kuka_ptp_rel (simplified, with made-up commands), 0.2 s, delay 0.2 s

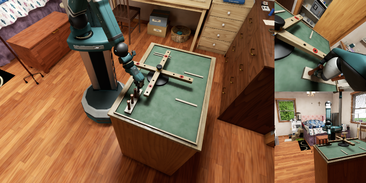R joints -45 30 116 -4 -2, 438 392 84, 1 -1 -100, 70 72 0, 3, tips 15 34 124, 16 61 125, 7 44 73. Torso joints 650. Base. Camera 1004 405 767, -61 -2 -79, -2 100 -1

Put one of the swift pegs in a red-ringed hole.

PTP_REL {A1 -0.08, A2 -2.06, A3 -0.08, A4 2.13, A5 0.06}
GRIP(0.0)
SET_middle({middle_x 0.0, middle_y 0.1, middle_z -1.1})
